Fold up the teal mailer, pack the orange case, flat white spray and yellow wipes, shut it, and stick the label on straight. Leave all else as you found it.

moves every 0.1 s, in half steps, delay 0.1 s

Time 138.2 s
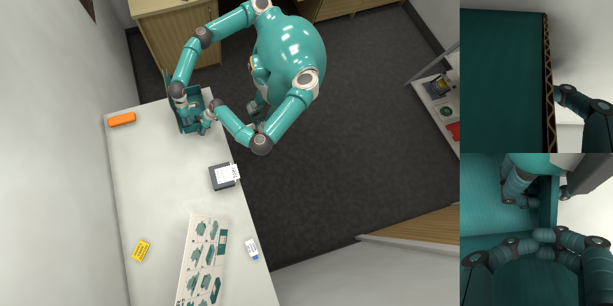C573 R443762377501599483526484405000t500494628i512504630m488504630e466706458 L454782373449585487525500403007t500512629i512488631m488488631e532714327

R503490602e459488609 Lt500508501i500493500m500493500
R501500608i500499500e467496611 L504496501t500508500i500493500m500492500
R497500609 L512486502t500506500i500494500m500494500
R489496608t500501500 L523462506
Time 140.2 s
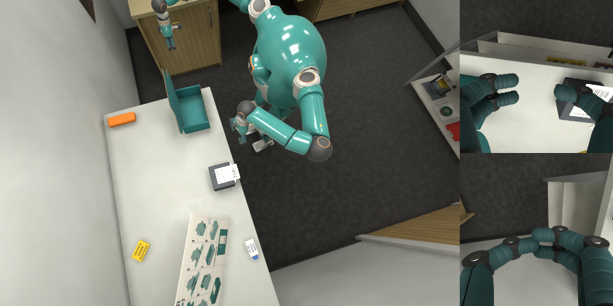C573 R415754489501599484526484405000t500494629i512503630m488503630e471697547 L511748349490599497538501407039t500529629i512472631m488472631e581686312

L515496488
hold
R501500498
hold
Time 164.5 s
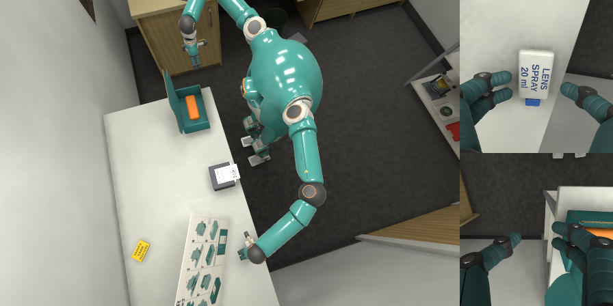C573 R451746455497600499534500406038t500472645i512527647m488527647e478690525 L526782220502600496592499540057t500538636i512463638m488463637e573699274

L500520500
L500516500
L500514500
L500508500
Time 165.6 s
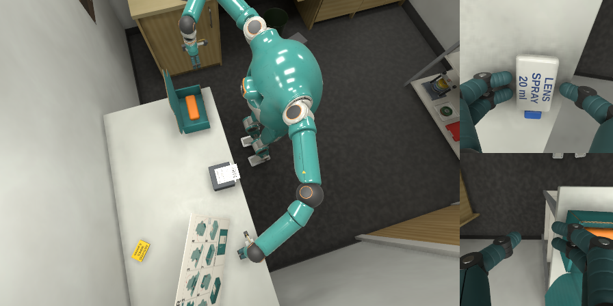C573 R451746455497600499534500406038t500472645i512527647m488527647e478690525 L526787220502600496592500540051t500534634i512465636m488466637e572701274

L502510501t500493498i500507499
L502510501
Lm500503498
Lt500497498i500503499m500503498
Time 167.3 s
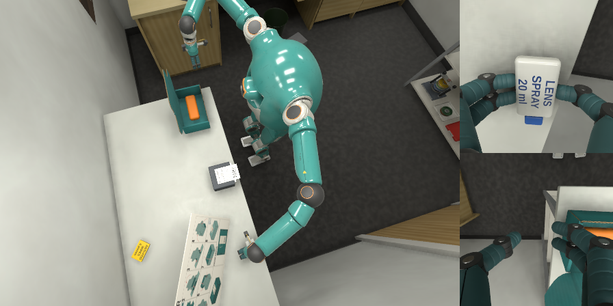C573 R451746455497600499534500406038t500472645i512527647m488527647e478690525 L526782220502600495592500540040t500528629i512471631m488471631e573699274

L500424500
L499416504
L496416511
L487426533500508500500
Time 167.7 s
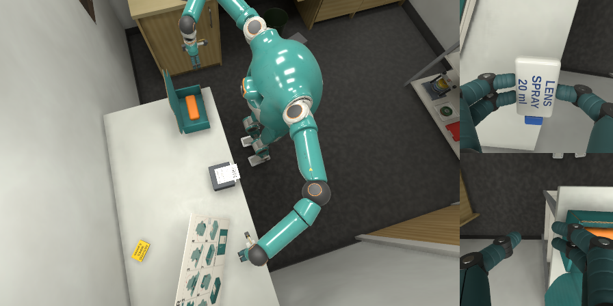C573 R451746455497600499534500406038t500472645i512527647m488527647e478690525 L526766220502600495592500540040t500528629i512471631m488471631e577692275

L474440557500516500500
L466458577500522500500
L461474590500524500500
L457482595502524501500
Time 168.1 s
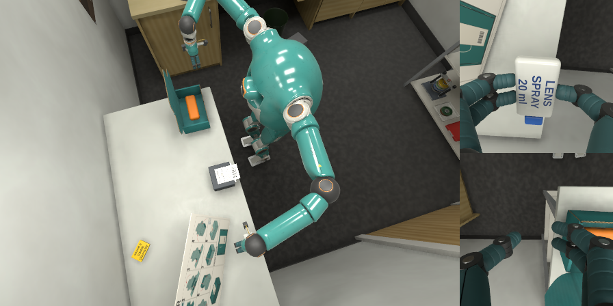C573 R451746455497600499534500406038t500472645i512527647m488527647e478690525 L520754234501600494596500528040t500528629i512471631m488471631e583688277

L458482593503524499500
L458482593501524498500
L457482595502526501500
L457482595502526501500e483494501
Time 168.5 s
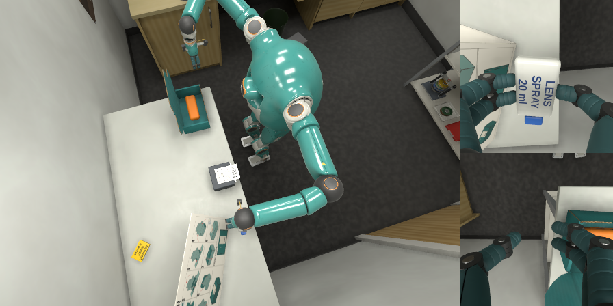C573 R451746455497600499534500406038t500472645i512527647m488527647e478690525 L511750255501600494600500509040t500528629i512471631m488471631e582686277

L458482593502524501500e475492500
L458482593502524501500
L460482594500526500500
L460482594500526500500
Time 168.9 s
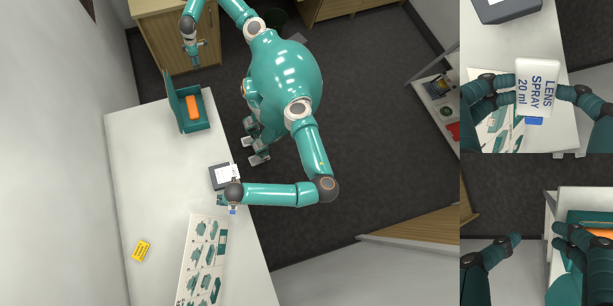C573 R451746455497600499534500406038t500472645i512527647m488527647e478690525 L501746276499600494599500490040t500528629i512471631m488471631e576685277

L457482595503524499500
L457482595503524499500
L458482593500526500500
L458482593500526500500
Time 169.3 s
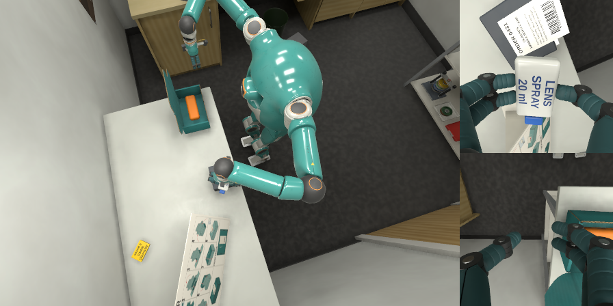C573 R451746455497600499534500406038t500472645i512527647m488527647e478690525 L493742294499600495596500473040t500528629i512471631m488471631e566686276

L460482594502524501500e428494514
L459482596502524501500i500506498m500505499e423488521
L458482593500524500500
L458482593500524500500
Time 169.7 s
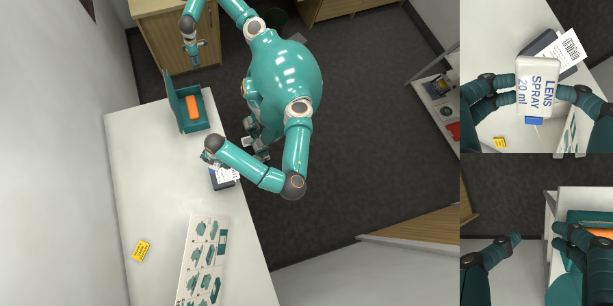C573 R451746455497600499534500406038t500472645i512527647m488527647e478690525 L484738315497600495589500455040t500528629i512471631m488471631e550684279

L457478595502526501500
L459482596502526501500
L460484594500524500500e421488552
L460492594500526500500e424490557
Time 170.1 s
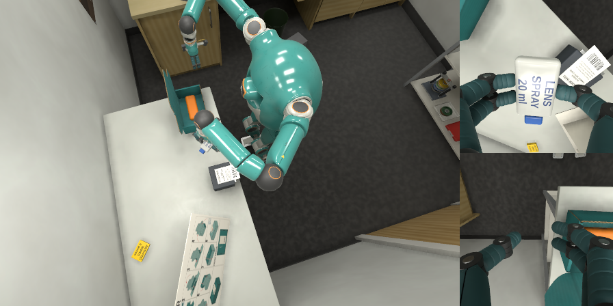C573 R451746455497600499534501406038t500472645i512527647m488527647e478690525 L474734338497600496578500437040t500528629i512471631m488471631e527683290

L457500595502526501500e427498560
L459518592502526501500e429508560
L461530590499526502500
L463546585500526500500
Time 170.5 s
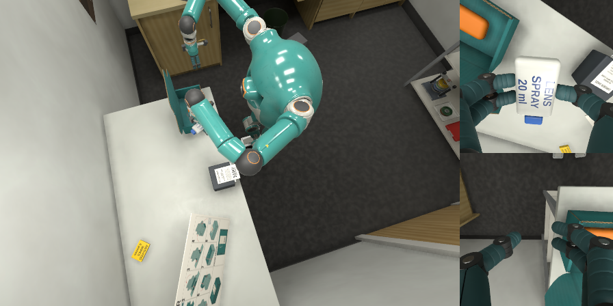C573 R451746455497600499534500406038t500472645i512527647m488527647e478691525 L464735359497600497564500423040t500528629i512471631m488471631e511684304

L464548583501526503500
L464556581502526501500
L465556579500524500500
L465556579499524502500e459528573
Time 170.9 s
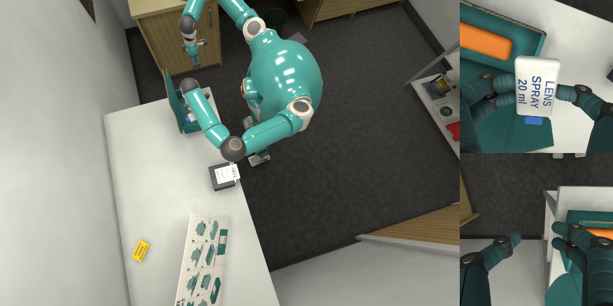C573 R451746455497600499534500406038t500472645i512527647m488527647e478690525 L456747377496600498547500412040t500528629i512471631m488471631e499691319

L464556581501526503500e464526574
L466556581501526503500
L468554576500522500500
L480532546500514500500
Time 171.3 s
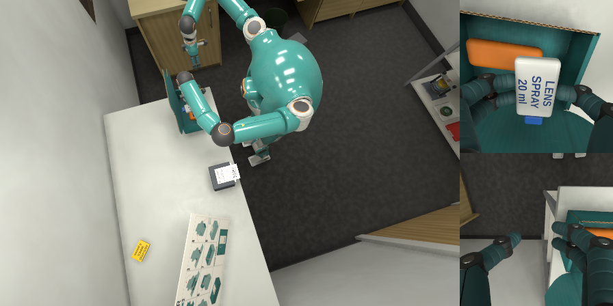C573 R451746455497600499534500406038t500472645i512527647m488527647e478690525 L449759395496600498530500404040t500528629i512471631m488471631e492698336

hold
hold
hold
L500526500
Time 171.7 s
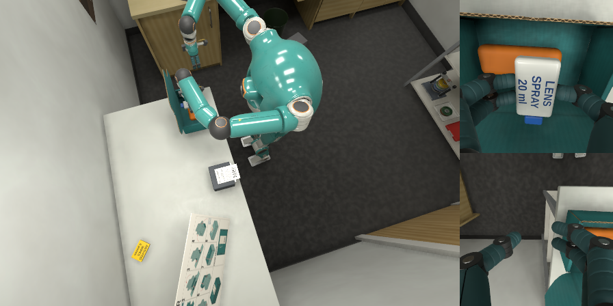C573 R451746455497600499534500406038t500472645i512527647m488527647e478690525 L447762399495600499526500403040t500528629i512471631m488471631e491699337

L497552501
L498558499
L501548498
L500536500
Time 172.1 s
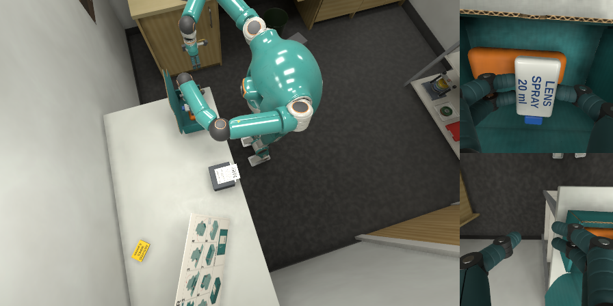C573 R451746455497600499534500406038t500472645i512527647m488527647e478690525 L447772399495600499526500403040t500528629i512471631m488471631e491705338

L500526500
L500522500
L500520500t500495498i500505498m500504499
L500510500t500498500i500502500m500501500
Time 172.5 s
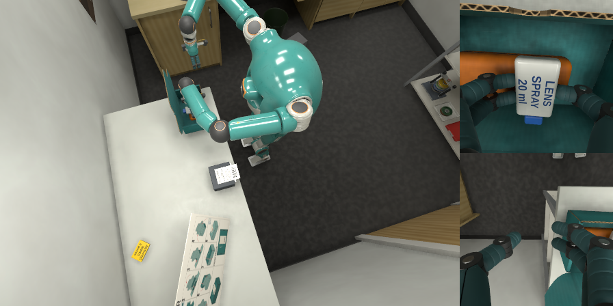C573 R451746455497600499534500406038t500472645i512527647m488527647e478690525 L447777399495600499526500403040t500528629i512471631m488471631e491708338

Lt500501500i500499500m500499500
L500496500t500502500i500498500m500498500
Lt500503500i500497501m500497501
Lt500503502i500496502m500496502
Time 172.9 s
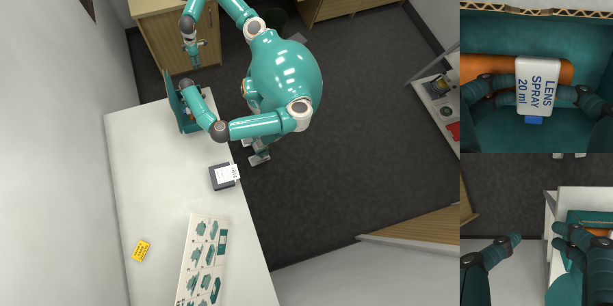C573 R451746455497600499534500406038t500472645i512527647m488527647e478690525 L447778399495600499526500403044t500530630i512469631m488469632e491709338

L500498500
Lt500502501m500499500
hold
Lt500501500i500500499
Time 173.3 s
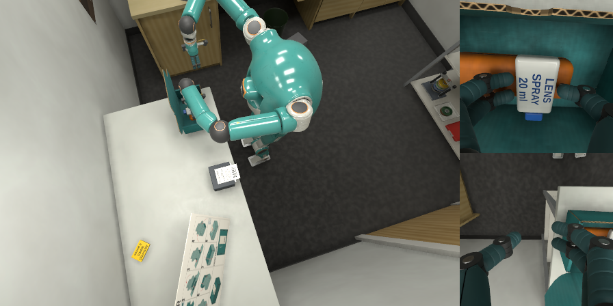C573 R451746455497600499534500406038t500472645i512527647m488527647e478690525 L447778399495600499526500403050t500533631i512466633m488467633e491709338

Lt500501500
L500496500
L502474501e501478498
L504448501
L508422503
L515408499t500496498i500505498m500504498
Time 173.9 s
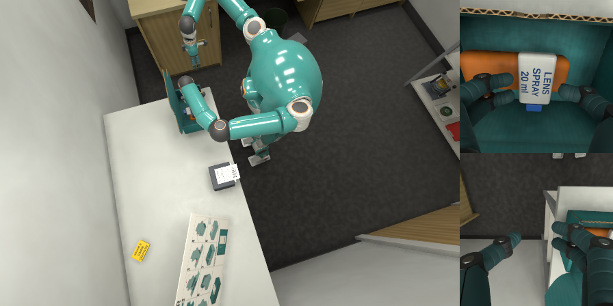C573 R451746455497600499534500406038t500472645i512527647m488527647e478690525 L448770399495600499526500403050t500534631i512466632m488467633e491702337

L529414476t500495498m500505498
L542436451i500505499
L550462428500498500500e531470420
L554482415501496498500m500502500e541480410
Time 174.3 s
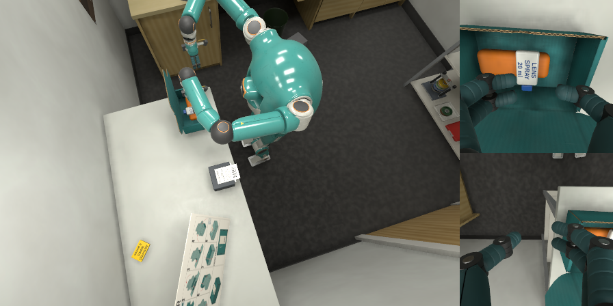C573 R451746455497600499534500406038t500472645i512527647m488527647e478690525 L455753392494600499526500403042t500530629i512471630m488471631e496693325

L555492411m500501500e547490410
L555494411499498497500
L555494413499496497500
L555492411
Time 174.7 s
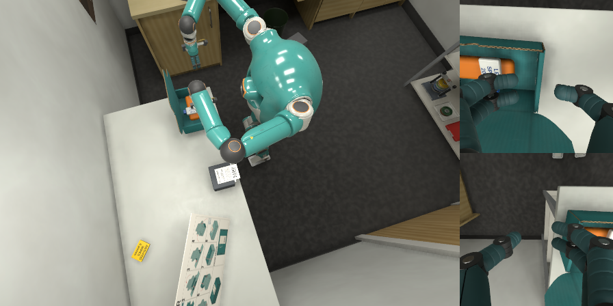C573 R451746455497600499534500406038t500472645i512527647m488527647e478690525 L467751372495600499528500404040t500529629i512472631m488472631e508692305

L555492411501498498500
L555494411501498498500
L553492410499496497500e586490434
L553492410e592488440
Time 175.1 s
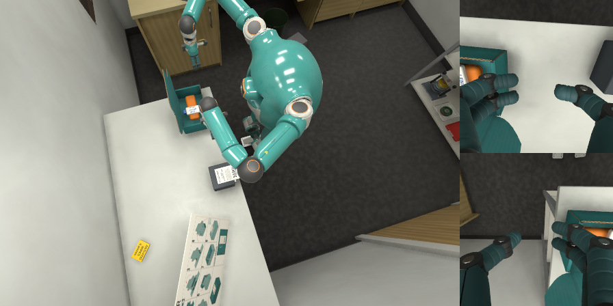C573 R451746455497600499534500406038t500472645i512527647m488527647e478690525 L479749353495600499530501405040t500529629i512472631m488472631e525690289

L555492411501498498500e600488447
L555492411501498498500
L556492409498496499500
L555494411
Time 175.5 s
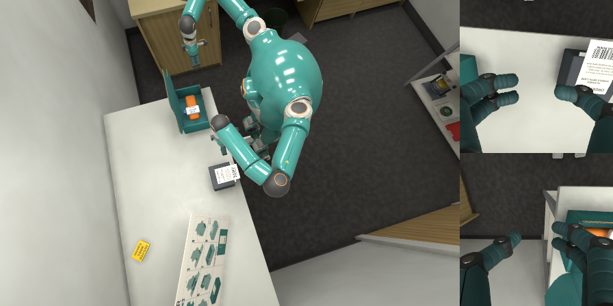C573 R451746455497600499534500406038t500472645i512527647m488527647e478690525 L492747333496600499532501405040t500529629i512472631m488472631e549688278

L555492413501498498500
L551492418501498498500
L532496448
L510500482498498499500
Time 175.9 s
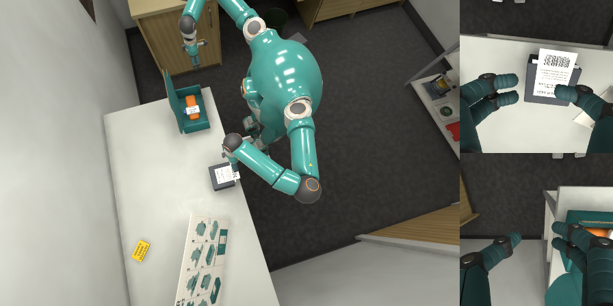C573 R451746455497600499534500406038t500472645i512527647m488527647e478690525 L503746315496600500534501406040t500529629i512472631m488472631e570686276

L498500499
hold
hold
hold
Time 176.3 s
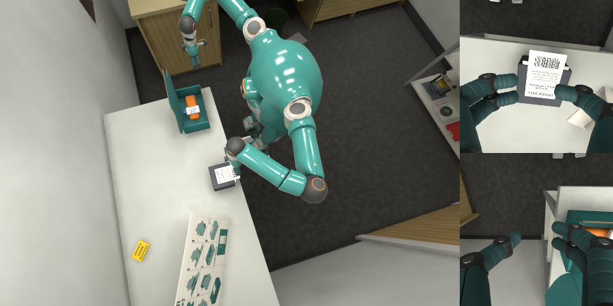C573 R451746455497600499534500406038t500472645i512527647m488527647e478690525 L503746314497600499535500406040t500529629i512472631m488472631e570686276

Rt500497502i500503501m500503501
Rt500486504i500514503m500514503
Rt500474504i500525503m500525503
Rt500463500i500538500m500538500
